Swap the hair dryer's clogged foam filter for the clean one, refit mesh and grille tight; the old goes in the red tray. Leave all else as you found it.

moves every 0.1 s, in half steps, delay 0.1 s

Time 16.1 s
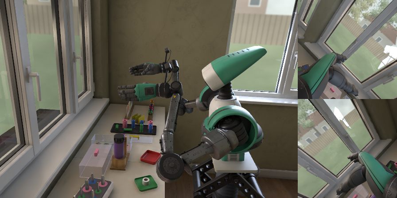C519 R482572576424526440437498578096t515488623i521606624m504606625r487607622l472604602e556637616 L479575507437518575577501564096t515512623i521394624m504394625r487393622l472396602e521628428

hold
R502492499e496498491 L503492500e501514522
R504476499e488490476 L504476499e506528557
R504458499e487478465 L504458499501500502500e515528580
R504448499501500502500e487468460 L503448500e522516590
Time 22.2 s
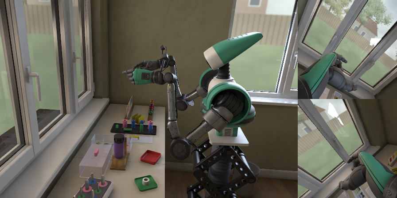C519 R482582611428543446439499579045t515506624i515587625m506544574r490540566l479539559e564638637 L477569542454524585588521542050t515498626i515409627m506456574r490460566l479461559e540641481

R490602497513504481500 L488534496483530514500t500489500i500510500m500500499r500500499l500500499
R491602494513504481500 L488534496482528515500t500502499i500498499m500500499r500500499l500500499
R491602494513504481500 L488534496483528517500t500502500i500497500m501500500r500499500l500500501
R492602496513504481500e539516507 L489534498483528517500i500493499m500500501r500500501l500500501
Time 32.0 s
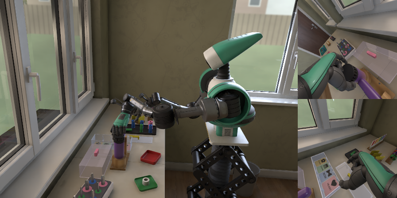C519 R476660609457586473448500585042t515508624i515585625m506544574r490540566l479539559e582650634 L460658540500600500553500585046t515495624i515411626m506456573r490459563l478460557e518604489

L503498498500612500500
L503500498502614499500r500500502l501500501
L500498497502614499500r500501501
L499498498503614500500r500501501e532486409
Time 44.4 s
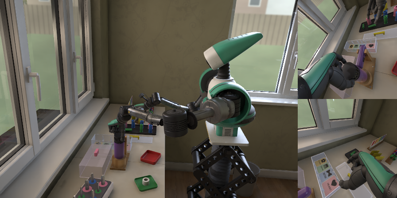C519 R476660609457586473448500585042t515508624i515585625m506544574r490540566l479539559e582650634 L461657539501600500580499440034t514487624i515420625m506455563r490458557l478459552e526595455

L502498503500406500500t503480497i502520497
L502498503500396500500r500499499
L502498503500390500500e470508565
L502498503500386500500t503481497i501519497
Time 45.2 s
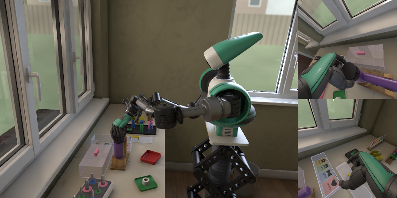C519 R476660609457586474448500585042t515508624i515585625m506544574r490540566l479539559e582650634 L461657540499600501558499581034t515486624i514420625m506455563r490457556l478458551e517599483

L505502504498406497500
L504496502498432497500t502484498i502517498e501496570
L504492502499464498500
L503490500
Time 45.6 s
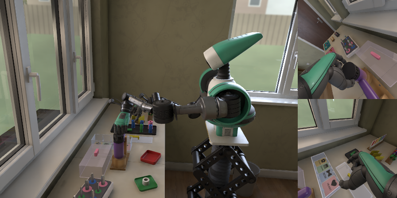C519 R476660609457586473448500585042t515508624i515585625m506544574r490540566l479539559e582650634 L461656540499600500522500598033t516486624i514420625m506455563r490457556l478458551e517599498

L503496500e498490501
Le498492501
hold
L500498500
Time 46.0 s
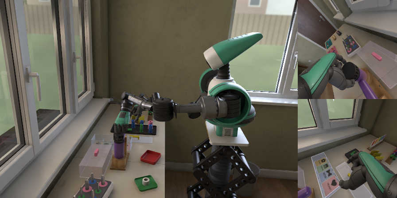C519 R476660609457586473448500585042t515508624i515585625m506544574r490540566l479539559e582650634 L461655540500600500521500598034t516486624i514420625m506455563r490457556l478458551e517598498

hold
hold
Lt500484498
hold
L500498500
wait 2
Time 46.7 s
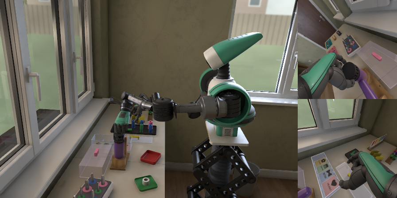C519 R476660609457586473448500585042t515508624i515585625m506544574r490540566l479539559e582650634 L461655540500600500521500598034t515486624i514420625m506455563r490457556l478458551e517598498

L502486499e498486497
L502472499e497470495
L503458498500504500500e496460491
L509454496502508499500e496466481
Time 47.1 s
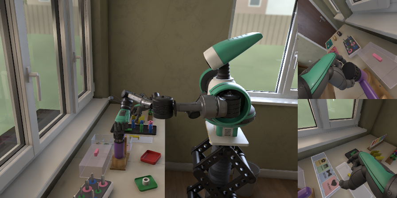C519 R476660609457586473448500585042t515508624i515585625m506544574r490540566l479539559e582650634 L461650540499600500522500597034t515486624i514420625m506455563r490457556l478458551e516593497

L520466491502514499500e496476466
L531482485500522500500
L539496482499532498500
L544504479499536498500
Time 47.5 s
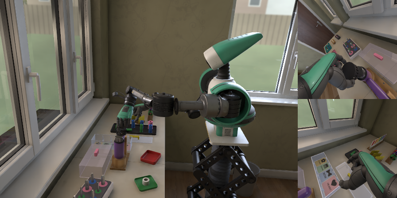C519 R476660609457586473448500585042t515508624i515585625m506544574r490540566l479539559e582650634 L467646538500600500538500593034t515486624i514420625m506455563r490457556l478458551e516589487

L545512481500536500500t499484498
L542518483500536500500
L536526485499538498500
L530534487500538497500
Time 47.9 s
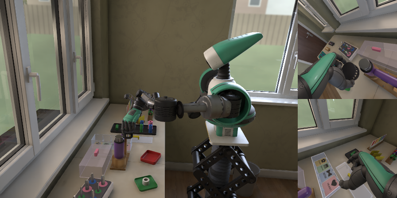C519 R476660609457586473448500585042t515508624i515585625m506544574r490540566l479539559e582650634 L477650533500600500564500577034t514486624i514420625m506455563r490457556l478458551e518590474

L524540488502536499500
R499498498 L520544491500536500500e512506465
R498496490500498500500 L519548492500536500500e511504468
R496492476500494500500 L517548493500536500500
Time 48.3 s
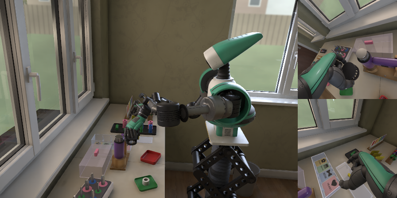C519 R476660608457586473447500585042t515508624i515585625m506544574r490540566l479539559e582650634 L481659532500600500580500560034t514486624i514420625m506455563r490457556l478458551e521592466

R491486452500488500500 L517550493500538500500
R488478430500484500500 L514550492502538499500t502484498i502517498
R485476415502482499500 L516548491502536499500
R483474407502480499500e454492466 L516548491500536500500
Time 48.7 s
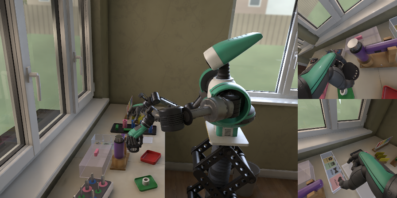C519 R474656595461587469439500579042t515508624i515585625m506544574r490540566l479539559e575650629 L484669530501600500593499536034t514486624i515420625m506455563r490457556l478458551e524595460

R481472403500480500500e453488465 L517550493500536500500
R481470403500478500500 L517554493501538502500
R482470405500478500500 L517564493501536502500
R483470402500478500500e450478467 L517572493502534499500e512522486
